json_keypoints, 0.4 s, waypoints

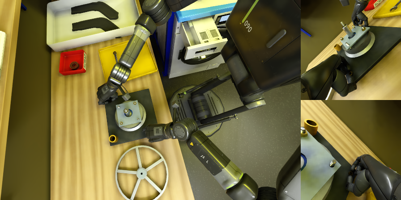R 609 -56 12, 7 2 -100, 97 21 8, 9, tips 17 30 106, 18 64 108, 7 43 74, -10 40 66, -22 39 60. L 420 151 12, 8 -2 -100, -98 20 -8, 9, tips 17 -30 106, 18 -64 107, 7 -43 74, -10 -40 66, -22 -39 59. Base. Camera 412 222 710, -2 -31 -95, -97 23 -6
{"right": {"points": [600.1, -57.9, 131.9, 595.1, -58.8, 11.2, 622.9, -52.7, 13.3], "thumb": [16.9, 30.1, 105.9], "index": [17.7, 64.0, 108.0], "middle": [6.6, 43.4, 74.4], "ring": [-9.8, 40.5, 65.7], "little": [-21.7, 38.8, 59.6]}, "left": {"points": [410.7, 153.1, 131.9, 405.9, 153.8, 11.1, 434.2, 148.2, 13.4], "thumb": [17.3, -29.7, 105.8], "index": [17.8, -64.0, 107.3], "middle": [6.6, -43.3, 74.1], "ring": [-9.8, -40.3, 65.9], "little": [-21.6, -39.2, 59.2]}, "base": [0.0, 0.0, 0.000]}

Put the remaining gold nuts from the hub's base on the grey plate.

{"right": {"points": [599.8, -57.9, 130.9, 598.2, -57.9, 10.5, 618.9, -53.4, 12.1], "thumb": [18.0, 34.3, 106.8], "index": [18.0, 57.8, 108.1], "middle": [6.5, 43.4, 74.5], "ring": [-9.8, 40.5, 65.2], "little": [-21.5, 38.7, 59.7]}, "left": {"points": [410.8, 152.9, 131.2, 409.8, 152.9, 10.8, 430.5, 148.8, 12.5], "thumb": [17.2, -34.9, 106.0], "index": [17.8, -58.2, 107.6], "middle": [6.6, -43.3, 74.2], "ring": [-9.9, -40.4, 65.9], "little": [-21.4, -39.1, 59.1]}, "base": [0.2, 0.2, 0.000]}
